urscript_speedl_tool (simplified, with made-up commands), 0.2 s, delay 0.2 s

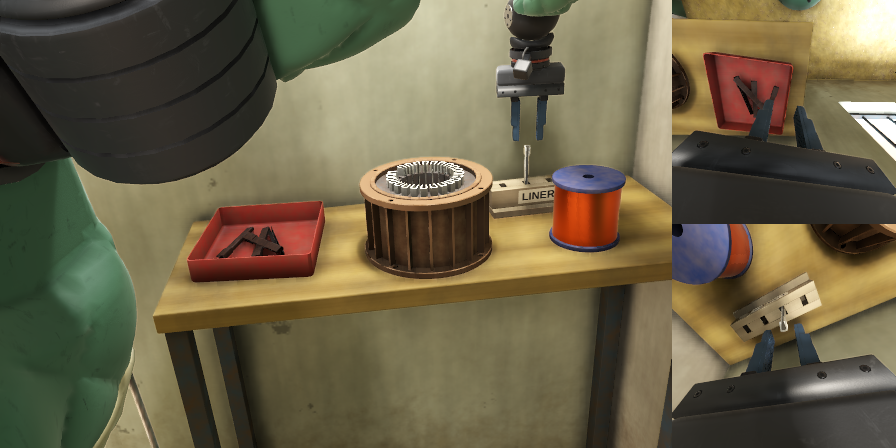R 316 347 1072, 0 100 0, -98 0 19, 30. L -273 284 918, 0 100 0, -99 0 17, 30. Base. Camera 492, -4 42 91, 99 10 0

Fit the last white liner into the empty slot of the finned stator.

right: speedl(in_tool([0.000, 0.001, 0.048, 0.01, -0.03, 0.03]), a=5)
right: rq_move(186)
left: speedl(in_tool([0.000, 0.000, 0.000, 0.00, 0.00, 0.00]), a=5)
left: rq_move(185)
set_base([0.000, 0.000, 0.00])
